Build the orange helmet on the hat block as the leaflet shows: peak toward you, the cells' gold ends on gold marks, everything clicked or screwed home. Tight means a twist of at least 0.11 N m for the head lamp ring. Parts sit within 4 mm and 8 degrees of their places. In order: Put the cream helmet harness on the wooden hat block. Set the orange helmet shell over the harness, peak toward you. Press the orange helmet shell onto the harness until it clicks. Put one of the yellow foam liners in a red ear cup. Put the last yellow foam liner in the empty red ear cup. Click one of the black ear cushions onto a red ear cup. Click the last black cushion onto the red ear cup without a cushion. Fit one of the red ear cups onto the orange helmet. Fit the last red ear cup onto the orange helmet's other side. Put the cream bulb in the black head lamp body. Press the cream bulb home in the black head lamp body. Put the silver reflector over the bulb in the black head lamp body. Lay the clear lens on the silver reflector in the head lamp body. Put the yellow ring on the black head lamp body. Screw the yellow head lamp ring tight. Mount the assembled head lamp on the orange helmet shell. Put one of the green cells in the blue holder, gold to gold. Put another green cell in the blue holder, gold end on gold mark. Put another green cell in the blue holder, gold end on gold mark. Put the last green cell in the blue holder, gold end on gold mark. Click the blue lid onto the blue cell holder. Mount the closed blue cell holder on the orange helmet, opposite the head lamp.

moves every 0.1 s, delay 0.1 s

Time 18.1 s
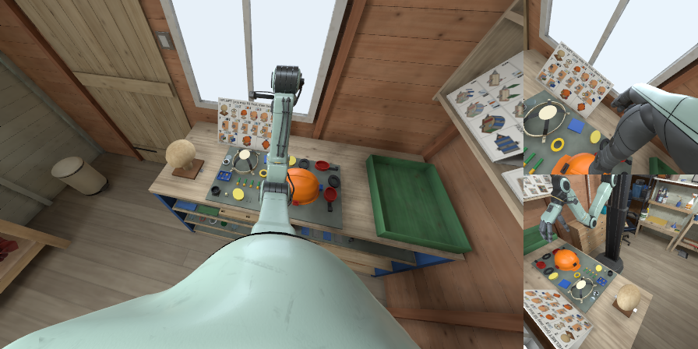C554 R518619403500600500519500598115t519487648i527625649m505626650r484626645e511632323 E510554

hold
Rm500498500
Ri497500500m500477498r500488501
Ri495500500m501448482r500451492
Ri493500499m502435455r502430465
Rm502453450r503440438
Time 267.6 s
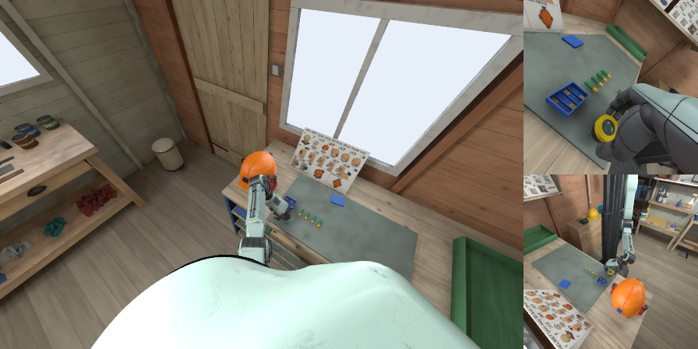C552 R524732362499600500590501456061t520516649i531596650m508596650r487550574e493660287 E464552

R500500499501458500500r500499503
R500501498501460499500r500500502
R500501499501463499500
R500501499501465500500
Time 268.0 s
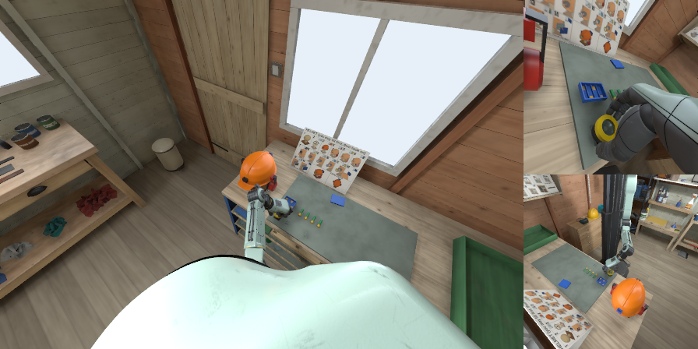C552 R524732362499600499598501518060t520516649i531596650m508596650r487548579e492667267 E464552

R501500499501468500500
R501500499501472500500
R500500500501474501500
R500501500501474501500
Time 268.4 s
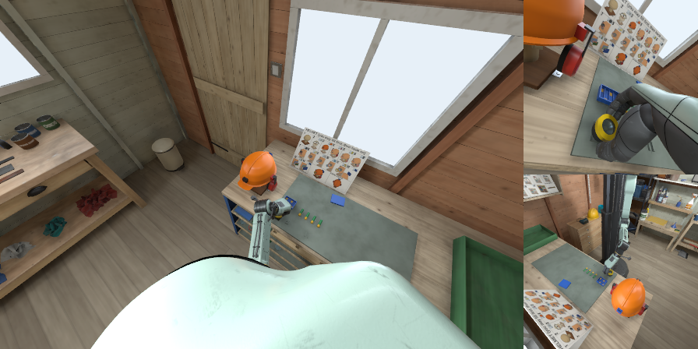C552 R525732361500600499578501562060t520516649i531596650m508596650r487549580e493669254 E464552

R501500500502474500500
R501501499501476500500
R500500500501477501500
R500500500501476501500
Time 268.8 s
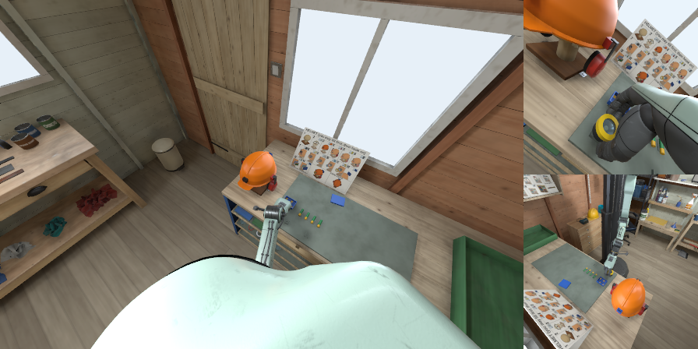C552 R525732361500600499548500588060t520516649i531596650m508596650r487549580e493670250 E464552

R501500500500476500500
R501500500500476500500
R501500500500476501500
R501501500500476501500
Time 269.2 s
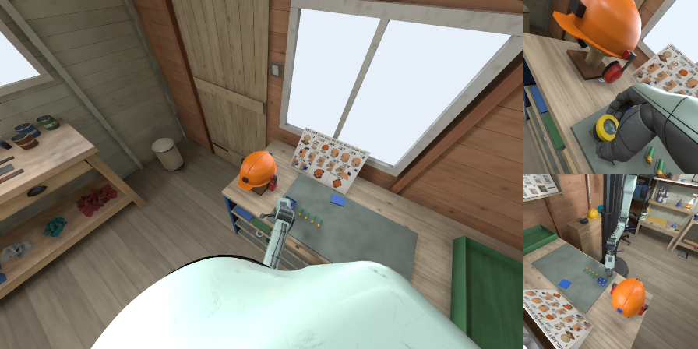C552 R525732361500600500513500599060t520516649i531596650m508596650r487549580e494670251 E464552

R501500500500475500500
R501500500500473500500
R500501500500470500500
R500501500500468500500
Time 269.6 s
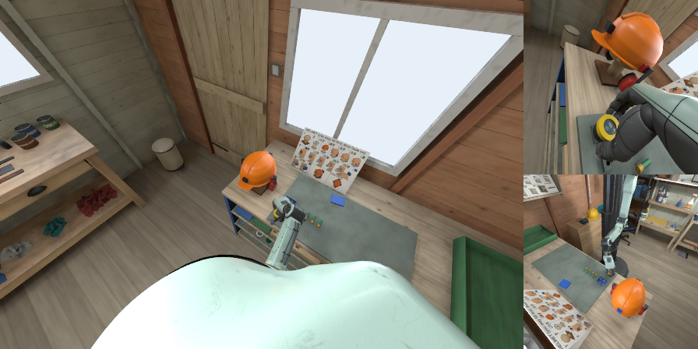C552 R525733361500600500473500596060t520516649i531596650m508596650r487549580e499669257 E464552

R501500500499466501500
R501500500499463501500
R501500501499461500500i500499500m500499500
R500500501499463500500t500504500i500496500m500496500
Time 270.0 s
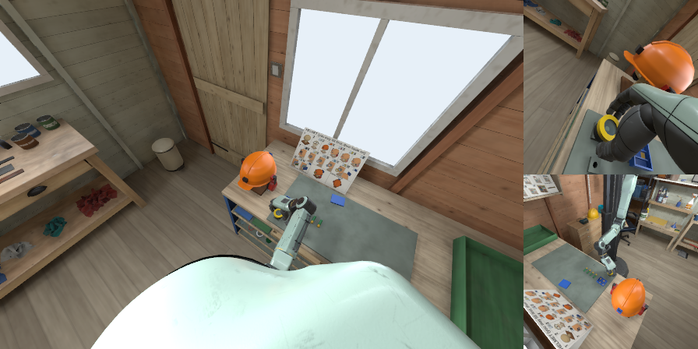C552 R525733361500600501428499570060t520516649i531596650m508596650r487549580e507665270 E464552

R500500500499469500500t500508500i500492500m500492500
Rt500511500i500495500m500495500
R499500500499503500500t500505500i500495500m500495500
R499500499499521500500t499502499i500498499m500499499
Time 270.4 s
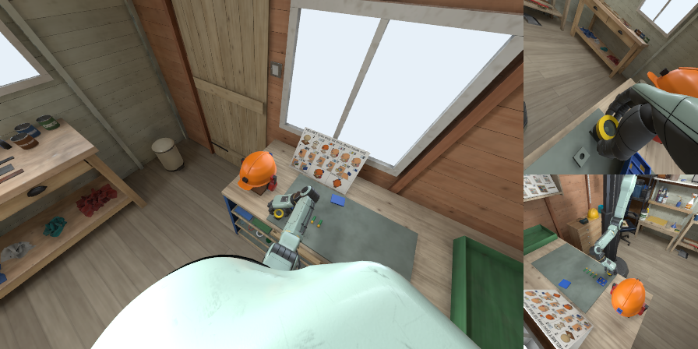C552 R525733361500600501406500533050t520522649i531590650m508590650r487549580e514659282 E464552

R500500499499534500500t500506498i500495499m500496498r500500497
R500500499500540500500t501512498i499494499m500494498r500500496
R500500499501539500500
R499500499501536500500t502512498i499493499m500493499r500500497
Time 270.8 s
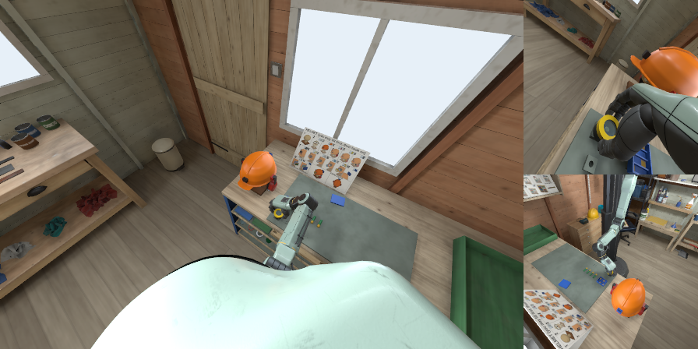C552 R525733362500600499429500571049t519522648i531590650m508590649r487549577e508665270 E464552

R500500499500535499500r500500497
R500500500500532499500r500500497
R500500500501528499500r500501497
R500500500501526499500r500501497
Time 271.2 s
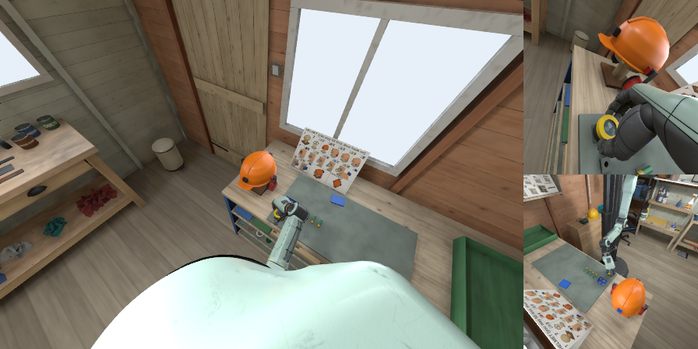C552 R525733362499600499475501597048t520523648i531590650m508590650r487549573e499669258 E464552

R500500500500526500500
R499500500500525500500t500512498r500501497
R499500500500524499500
R500500500500524499500
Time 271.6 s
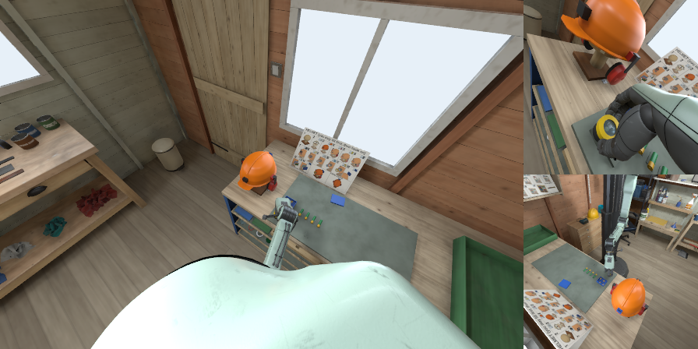C552 R525733362499600500514501599048t520523648i531589650m508589650r487550570e495670251 E464552

R500500500500524499500r500501498
R500500500500524500500
R500500500500524500500
R500500500500525500500
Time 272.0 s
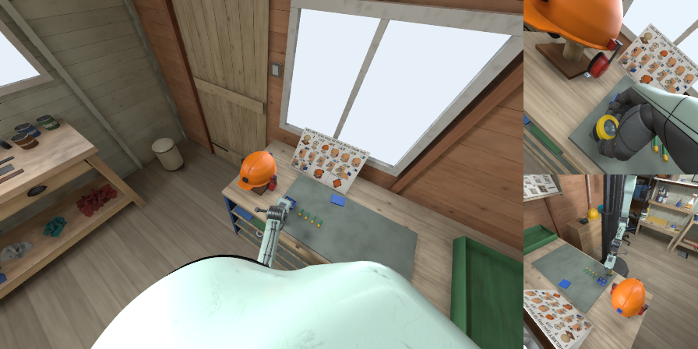C552 R525733362499600500550501587048t520523648i531589650m508589650r487551567e493670250 E464552

R499500500500525500500
R499500500500525499500
R500500500500528500500
R500500501499531500500
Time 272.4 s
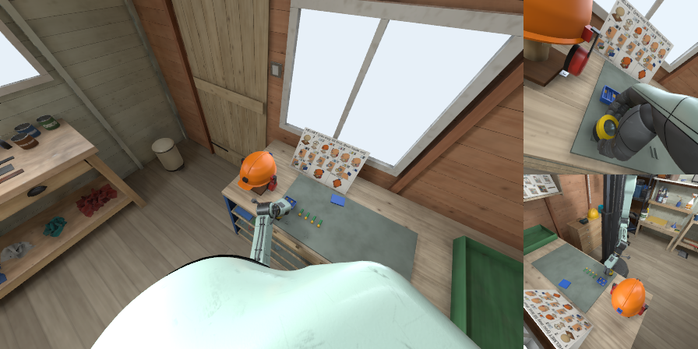C552 R525733361500600500579500562048t520523648i531589650m508589650r487551567e493669254 E464552

R500500501499533500500
R500500501499535500500
R500500500499538500500
R500500500499540500500
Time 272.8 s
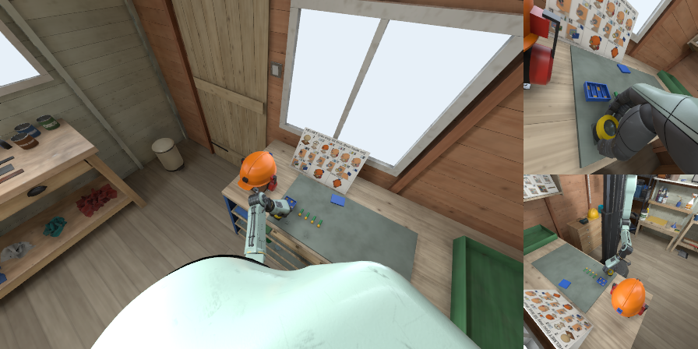C552 R525733362500600501599500516048t520523648i531589650m508589650r487551567e492667267 E464552

R500500501499541500500
R500500501499542501500
R500500500499542501500
R500500500499541501500
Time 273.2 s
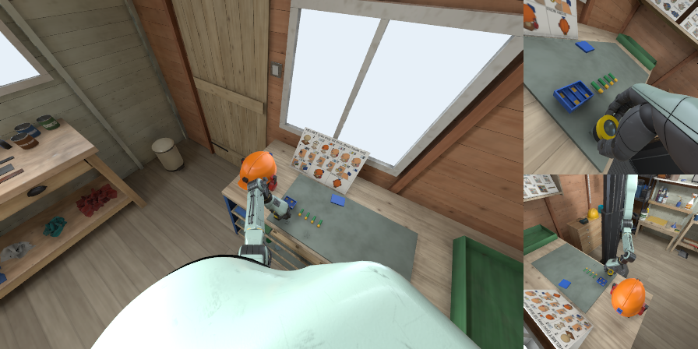C552 R525733362500600501589500454048t520523648i531589650m508589650r487551567e493660287 E464552

R501500500499540501500
R500500500499538502500
R500499500499533502500
R500499499499524501500
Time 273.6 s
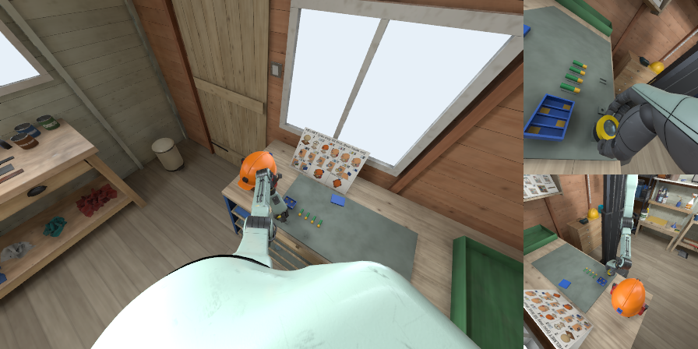C552 R525733362501600501546500411048t520523648i531589650m508589650r487551567e498647306 E464552

R500499499500512501500
hold
hold
hold
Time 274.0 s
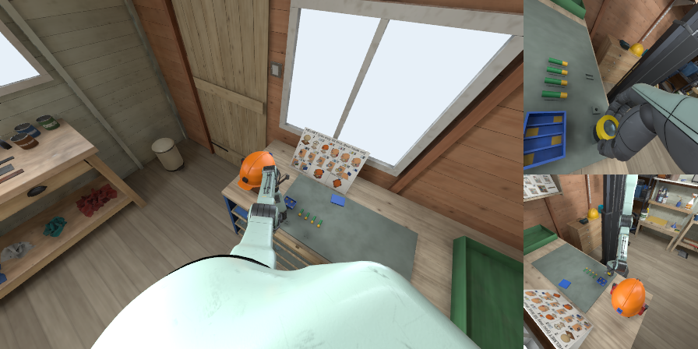C552 R525733362500600500525500403048t520523648i531589650m508589650r487551567e501641312 E464552

hold
R501500501500501500500t501506499i500497499m500497499
R500500500500502500500t500499500i500499500m500499500
R500500500i500501500m500501500
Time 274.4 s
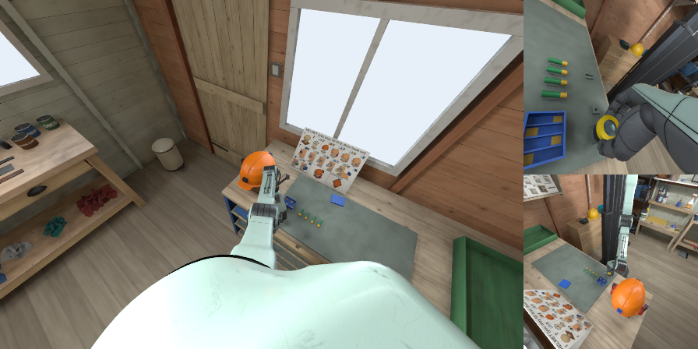C552 R525733362500600500525500403048t520522648i531589650m508589650r487551567e501641313 E464552

hold
R500500501500493500500t501500500i500502500m500502500
R499500501500483500500t500499500
R499500500500473500500t500496500i500505500m500505500r500500501
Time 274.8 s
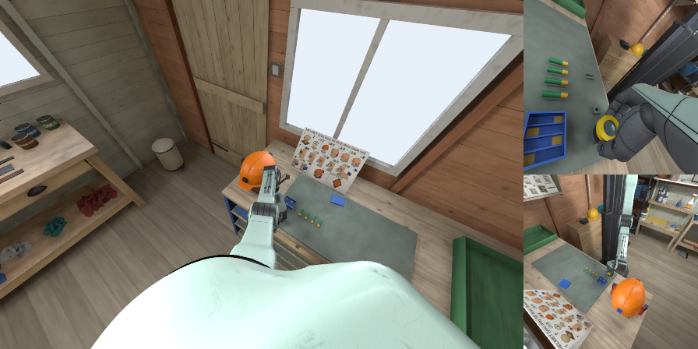C552 R525733362500600500528500404052t520520648i531591650m508591650r487551567e501641312 E464552

R499500499500467500500r500498506
R499500498500464500500r500497508
R499500499501461499500r500497508
R499501499501459499500r500499506
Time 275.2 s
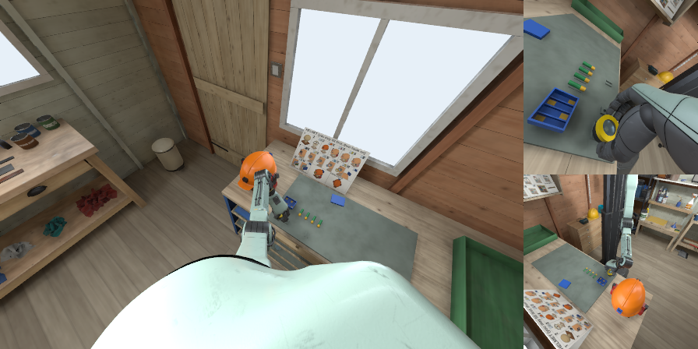C552 R525733362499600500564501423059t520517648i531595650m508595650r487550571e495653299 E464552

R499501499501458499500r500500504
R500501499501458500500r500500503
R500500499501458500500
R500500499501460499500r500500501
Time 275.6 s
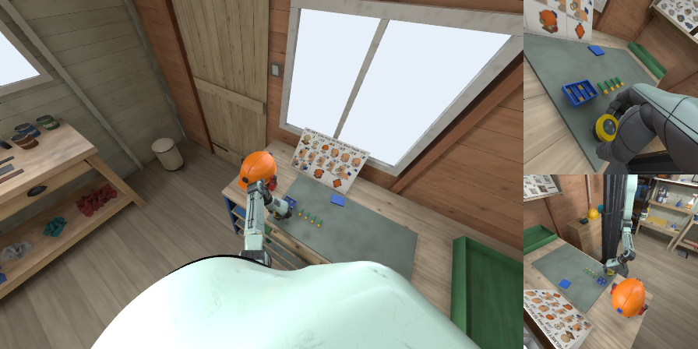C552 R524733362499600499599501483060t520516648i531595650m508596650r487548579e492664278 E464552

R500500499501463499500
R500501499501464500500
R500501499501467500500
R500500499501471500500
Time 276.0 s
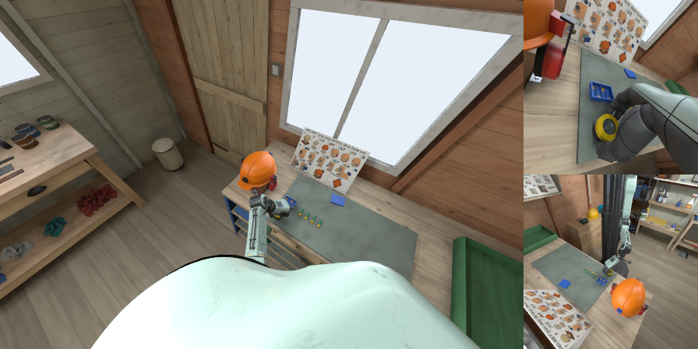C552 R524733362500600499591501541060t520516648i531595650m508596650r487548580e492668260 E464552

R500500500501473501500
R501500500501474501500
R501500500501475500500
R500500500501476500500
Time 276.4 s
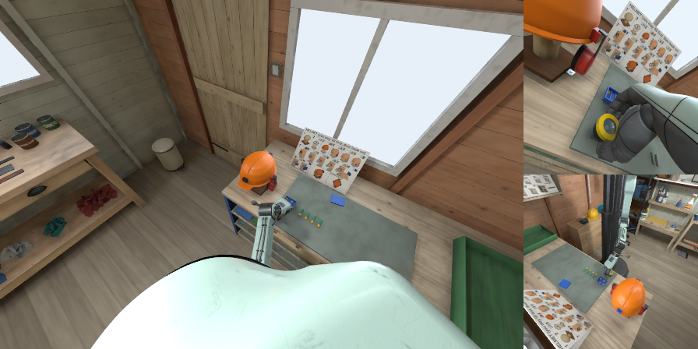C552 R525733361500600499565501576060t520516648i531595650m508596650r487548580e493670252 E464552

R500500500501476501500
R501500500501476501500
R501500500501477501500
R501500500501477500500
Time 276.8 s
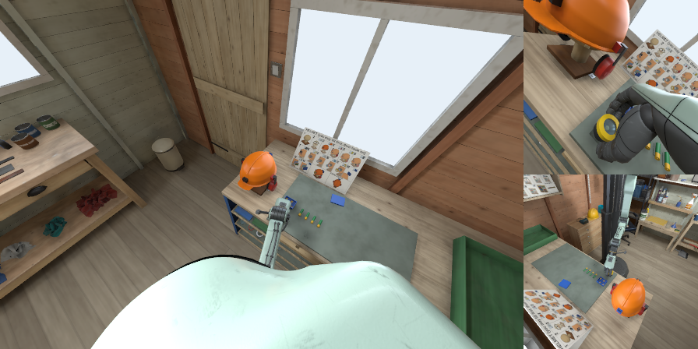C552 R525733361500600500533500595060t520516648i531595650m508596650r487548580e493670250 E464552

R501500500500476500500
R501500500500476500500
R501500500500476501500
R501500500499474501500
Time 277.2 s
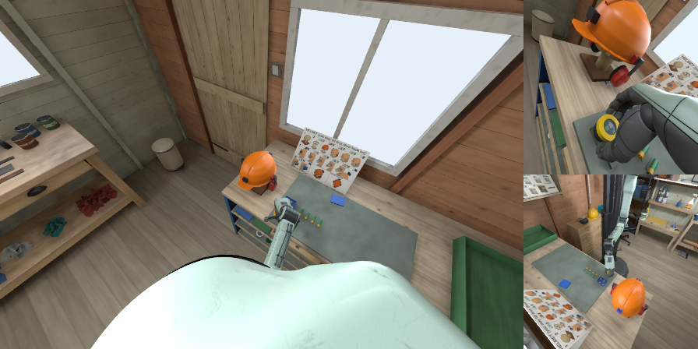C552 R525733361500600500496500600060t520516648i531595650m508596650r487548580e496669253 E464552

R500500500499470500500
R500500500500468500500
R501500500500468500500
R501500500499464500500
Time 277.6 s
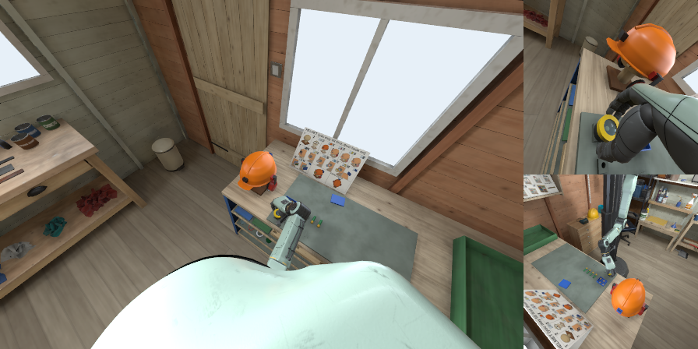C552 R525733361500600500453500589060t520516648i531595650m508596650r487548580e502668262 E464552

R501500500499461501500
R501500501499462501500t500503500i500497500m500497500
R500500501499467500500t500507500i500494500m500493500
R499499500499479500500t500510500i500490500m500490500
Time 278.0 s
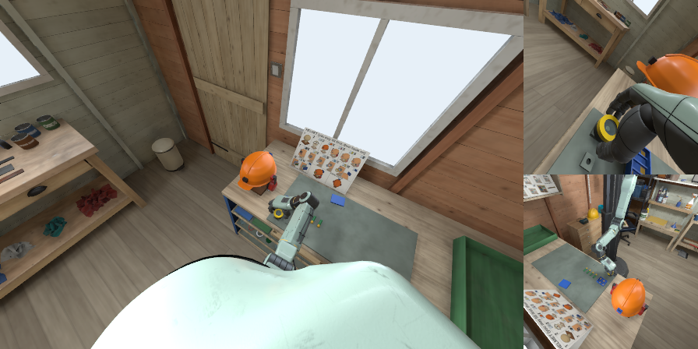C552 R525733361500600501413499550060t520517648i531595650m508595650r487548580e512662277 E464552

R499499499499497500500t500502500i500499500m500499500
R499500499499515500500t500505499i499499500m500499499r500501498
R500501499499531500500t501511498i499497499m500497498r500500496
R500500499500540500500t501512498i499495499m500495498
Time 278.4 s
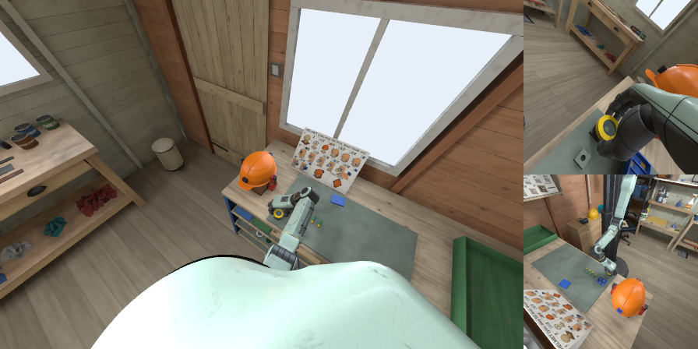C552 R525733361500600500410500543050t520522649i531591650m508591650r487548579e513660280 E464552

R500500499500540500500t501511499i499492499m500493499r500500496
R499500499500537500500r500500497
R499500500501535499500r500500497
R500500500501532499500t501511498r500501497
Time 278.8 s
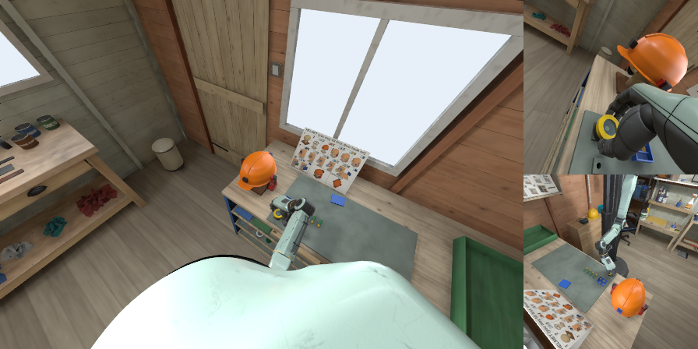C552 R525733362499600499449500586048t519523648i531590650m508590650r487549574e504667264 E464552

R500500499500529499500t501512498i500494499r500501497
R500500500500527499500
R500500500501526499500r500501497
R500500500501525499500
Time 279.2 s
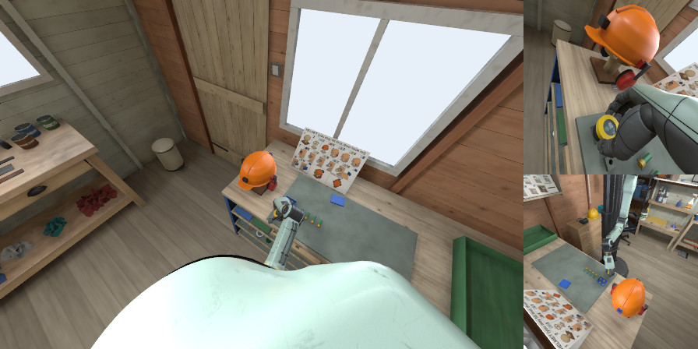C552 R525733362499600499492501600048t520523649i531590650m508590650r487549571e497669254 E464552

R499500500500524500500
R500500500500524500500r500502498
R500500500500524500500
R499500500500524499500
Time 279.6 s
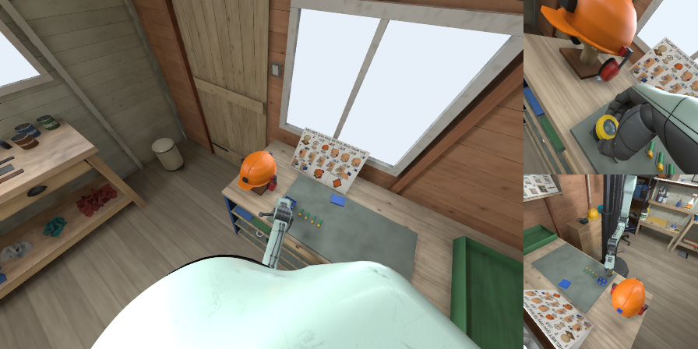C552 R525733362499600500530500595048t520523649i531590650m508590650r487551568e494670250 E464552

R499500500500524499500
R500500500500525500500
R500500500500525500500
R500500501500525500500
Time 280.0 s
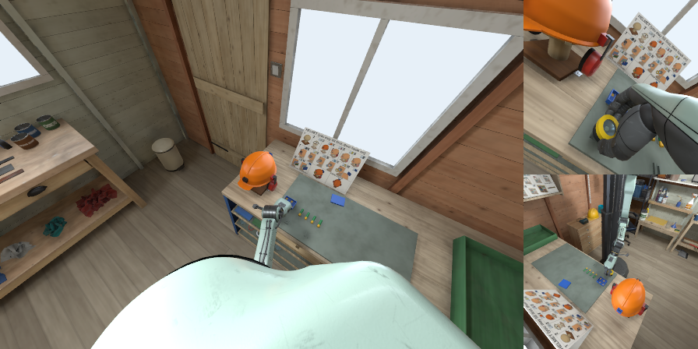C552 R525733361500600500563500578048t520523649i531590650m508590650r486552567e493670251 E464552

R500500501500527500500
R500500500499530500500
R499500500499532500500
R499501501499534500500
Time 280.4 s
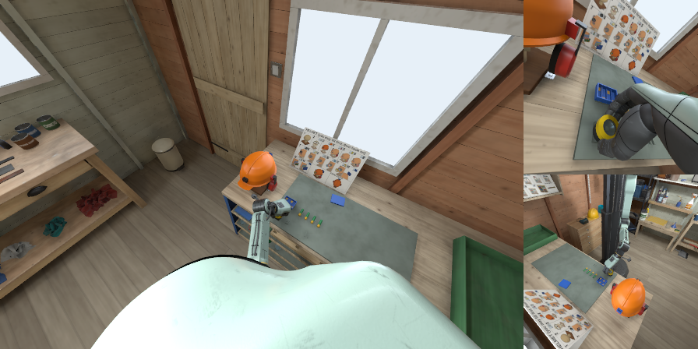C552 R525733362499600500590500545048t520523649i531590650m508590650r486552567e493669258 E464552

R500501501499537500500
R500500500499540500500
R500500500499541500500
R500500500499541501500
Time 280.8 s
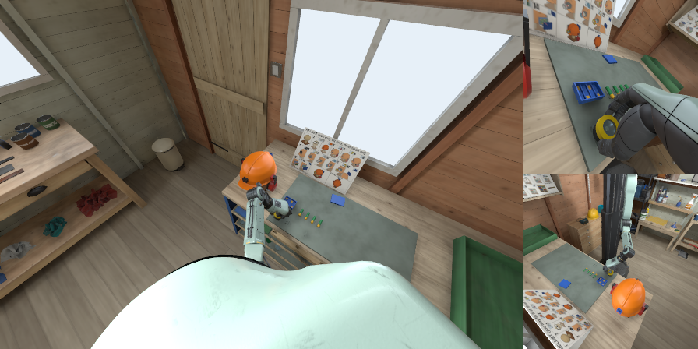C552 R525733362500600501599500489048t520523649i531589650m508589650r486552567e492665275 E464552

R501500500499542501500
R501500500499541501500
R500500500499539501500
R501500500499538501500
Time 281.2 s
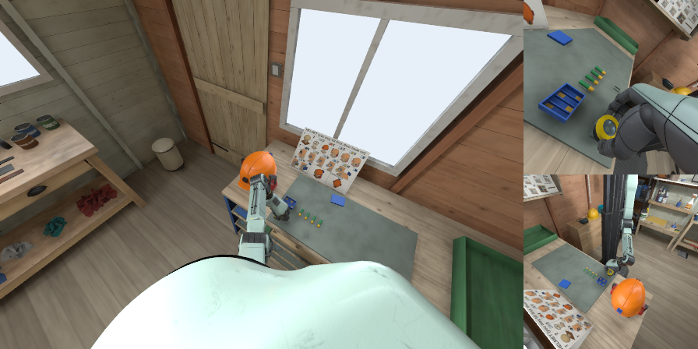C552 R525734362501600501574500432048t520523649i531589650m508589650r486552567e494655296 E464552

R501500500499534501500
R501500500499529502500
R500500499499518502500
hold
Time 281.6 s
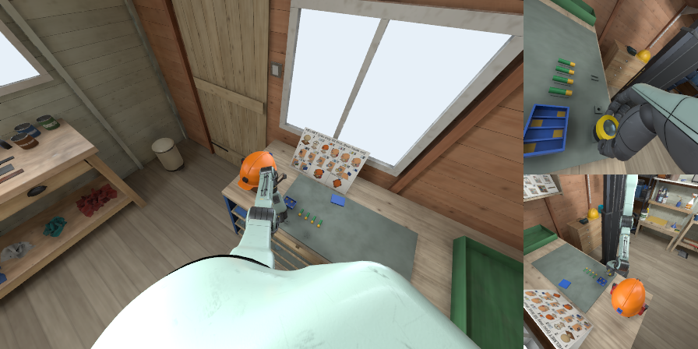C552 R525734362501600500530500405048t519523648i531589650m508589650r486552567e500642312 E464552

hold
Rt503512498i499494499
hold
hold
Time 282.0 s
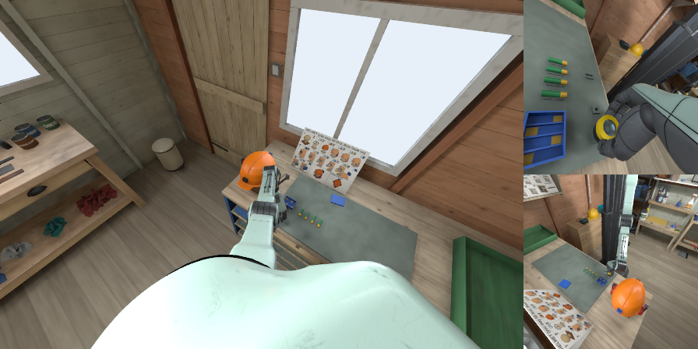C552 R525734362500600500525500403048t519523649i531589650m508589650r486552567e501640314 E464552

R501500500i499495499
R501500500500501500500t501506500i499497500m500498500
Rt499500500i501500500m500500501
R500500500500501500500t500499500i500501500m500501500
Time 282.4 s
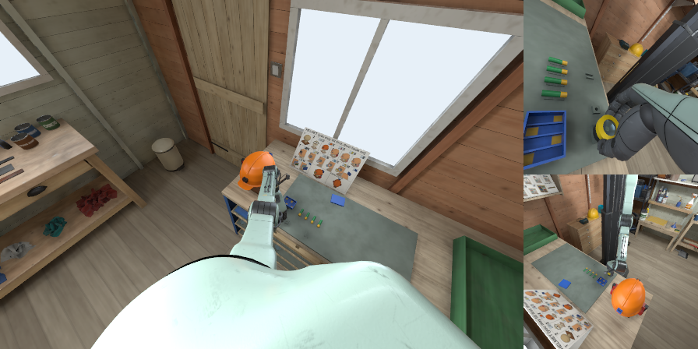C552 R525734362500600500525500403048t520523649i531590650m508589650r486552567e502640314 E464552

R500500500500500500500
R500500500500493500500t501500500i500501500m500501499
R500500500500484500500t501499500i500502500m500502500
R499500500501474500500t500495500i500505500m500505500r500499501
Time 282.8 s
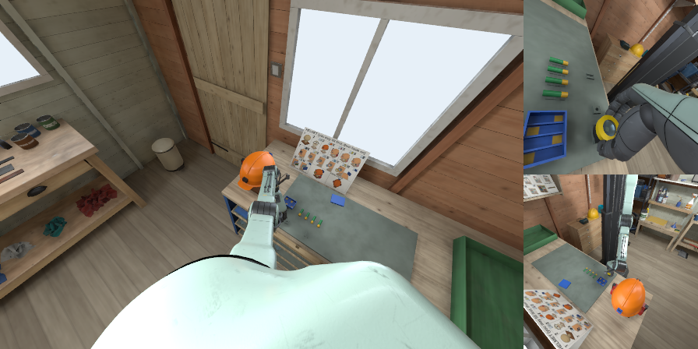C552 R525734362499600500529500404051t520521649i531591650m508591650r486552567e501641313 E464552

R498500500501468500500r500498506
R499500499500465499500r500496508
R499501499500462499500t500499500r500497508
R499501499501459500500r500499506
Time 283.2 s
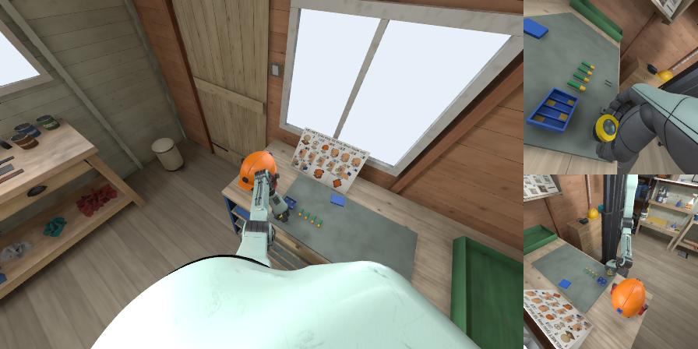C552 R525733362499600500568500427060t520516649i531595650m508596650r487550572e495652299 E464552

R499500499501458500500r500500504
R500500499501458499500r500500503
R500501499501457499500r500500502
R500501499501459500500
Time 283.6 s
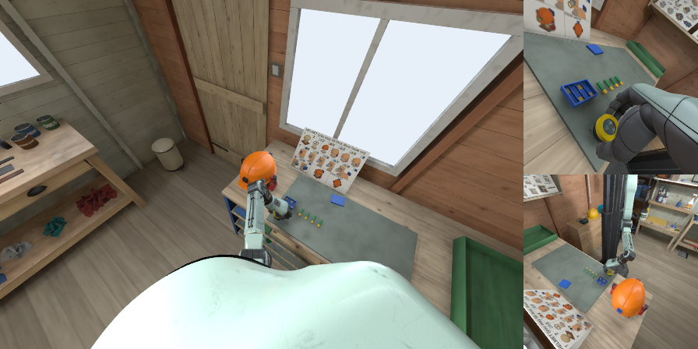C552 R524733362499600499598501482061t520516649i531596650m508596650r487548579e492663279 E464552

R500500500501463500500
R500500500502465500500
R500500500502467500500
R500500499501470500500
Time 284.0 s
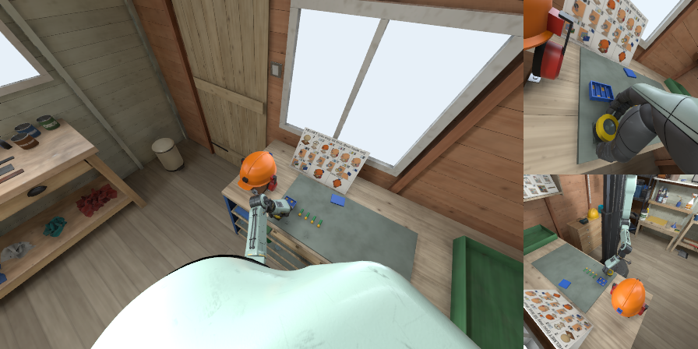C552 R524734361500600499592501540061t520516649i531596650m508596650r487548580e492668260 E464552

R500500500501473500500
R500500500501474501500
R501500500501474501500
R501500500501475500500
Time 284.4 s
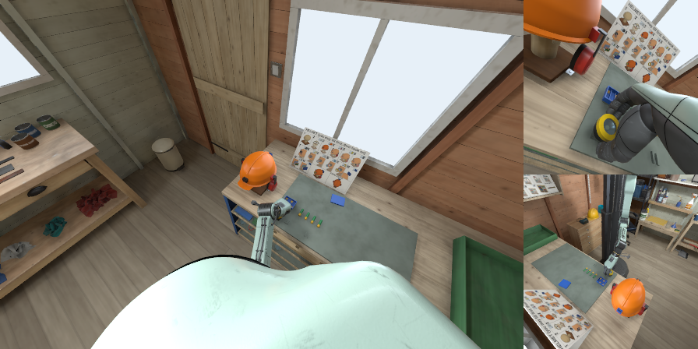C552 R524734361500600499566501575061t520516649i531596650m508596650r487548580e493670252 E464552

R500500500501477500500
R500500500501477501500
R501500500501476501500
R501500501500476500500
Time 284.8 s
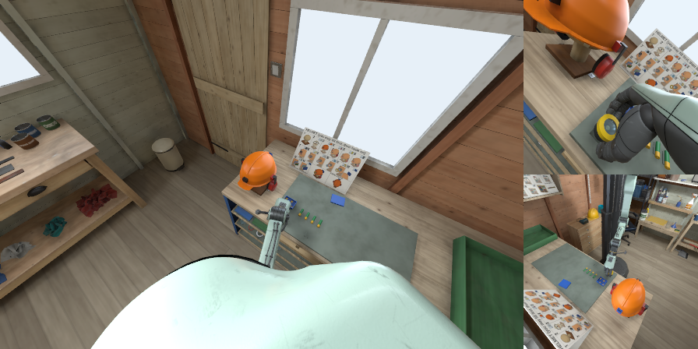C552 R525734361500600500534500594061t520516649i531596650m508596650r487548580e493670249 E464552

R501500500500476500500
R501500500500476501500
R500500500500476501500
R501500500500475500500
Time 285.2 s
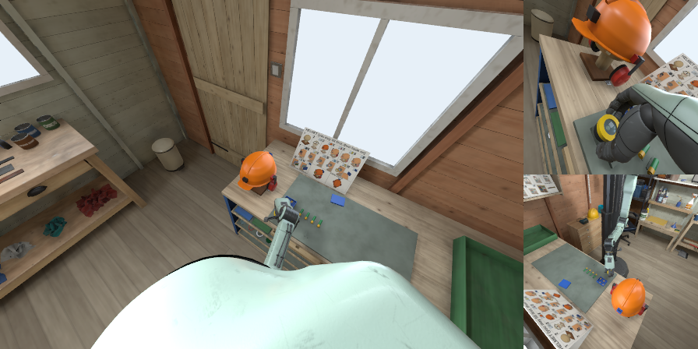C552 R525734361500600500497500600061t520516649i531596650m508596650r487548580e496669253 E464552

R501500500500471500500
R501500500500469500500
R501500500499468501500
R500500501499464501500
